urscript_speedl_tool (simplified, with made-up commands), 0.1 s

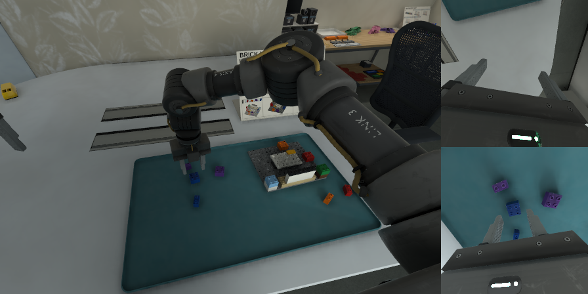R -88 511 425, 0 100 0, 95 0 31, 50. L -409 274 225, 0 100 0, -19 0 -98, 110. Base. Camera 580, 0 70 71, 100 0 0

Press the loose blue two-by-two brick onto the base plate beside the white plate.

right: speedl(in_tool([0.000, 0.000, 0.000, 0.00, 0.00, 0.00]), a=5)
right: rq_move(138)
left: speedl(in_tool([0.000, 0.000, 0.000, 0.00, 0.00, 0.00]), a=5)
left: rq_move(0)
set_base([0.000, 0.000, 0.00])
